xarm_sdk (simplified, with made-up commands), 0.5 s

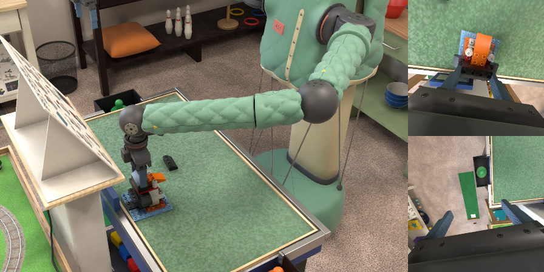R 774 -411 369, 0 0 -100, 0 100 0, 110. L 937 197 133, 0 0 -100, 20 98 0, 62. Base. Camera 1488 1254 1198, -48 -63 -61, -80 60 1
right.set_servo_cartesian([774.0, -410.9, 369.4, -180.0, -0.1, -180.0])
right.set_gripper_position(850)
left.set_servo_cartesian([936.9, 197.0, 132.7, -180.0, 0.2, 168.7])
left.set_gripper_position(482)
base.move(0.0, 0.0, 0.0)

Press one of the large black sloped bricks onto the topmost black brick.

right.set_servo_cartesian([774.5, -410.9, 369.7, -180.0, -0.2, -180.0])
left.set_servo_cartesian([936.7, 197.0, 132.3, -179.9, 0.1, 168.8])
left.set_gripper_position(598)
base.move(-0.1, 0.0, 0.0)
